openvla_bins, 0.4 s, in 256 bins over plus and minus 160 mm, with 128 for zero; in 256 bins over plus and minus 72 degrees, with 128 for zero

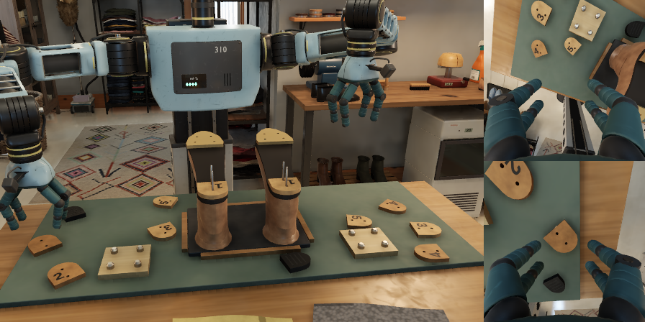R -416 118 862, 0 93 37, -100 2 -6, 67, tips 18 -41 131, 19 41 131, -19 42 131, -19 -41 131. L 252 -101 942, 1 93 37, -87 19 -45, 66, tips 19 41 131, 19 -41 131, -19 -41 131, -19 41 131. Base. Camera 1383, 0 -93 -37

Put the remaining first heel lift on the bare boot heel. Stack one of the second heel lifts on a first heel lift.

124 130 132 128 85 111 154 128 128 128 128 128 128 128 128 128 128 128 128 128 128 128 128 128 128 150 128 128 128 128 128 128 128 128 128 128 128 128 128 128 128
